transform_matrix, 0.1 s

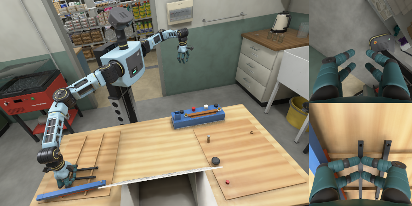R 49 -725 17, 0 0 -100, -44 90 0, 0, tips 19 -8 109, 19 9 109, -19 8 109, -19 -8 109. L 363 339 233, 0 0 -100, -26 -97 0, 24, tips 18 20 131, 19 -20 131, -19 -19 131, -19 20 131. Base. Camera 721 -883 770, -40 70 -60, 90 40 -14
right matrix: -0.899 -0.438 0.002 0.049 -0.438 0.899 0.001 -0.725 -0.002 0.000 -1.000 0.017; gripper: 0.000; thumb: 0.019 -0.008 0.109; index: 0.019 0.009 0.109; middle: -0.019 0.008 0.109; ring: -0.019 -0.008 0.109
left matrix: 0.966 -0.259 -0.002 0.363 -0.259 -0.966 -0.002 0.339 -0.001 0.002 -1.000 0.233; gripper: 0.024; thumb: 0.018 0.020 0.131; index: 0.019 -0.020 0.131; middle: -0.019 -0.019 0.131; ring: -0.019 0.020 0.131
base: 0.000 0.000 0.000

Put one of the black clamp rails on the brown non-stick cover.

right matrix: -0.899 -0.438 0.003 0.049 -0.438 0.899 0.001 -0.725 -0.003 0.000 -1.000 0.027; thumb: 0.019 -0.005 0.107; index: 0.019 0.004 0.106; middle: -0.019 0.003 0.106; ring: -0.019 -0.004 0.106
left matrix: 0.966 -0.259 -0.002 0.363 -0.259 -0.966 -0.001 0.339 -0.002 0.002 -1.000 0.234; gripper: 0.023; ring: -0.019 0.019 0.131
